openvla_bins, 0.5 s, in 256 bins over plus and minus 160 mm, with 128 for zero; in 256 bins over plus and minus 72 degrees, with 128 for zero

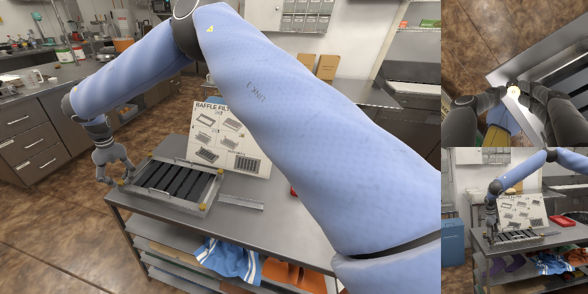R -410 135 790, 0 82 58, 80 -35 49, 20, tips 0 -26 177, 15 15 178, -15 18 177. Head -9 35. Camera 634, 0 -81 -58

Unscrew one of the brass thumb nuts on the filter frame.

127 129 128 128 209 187 51 128 128 128 128 136 128 128 132 129 128 128
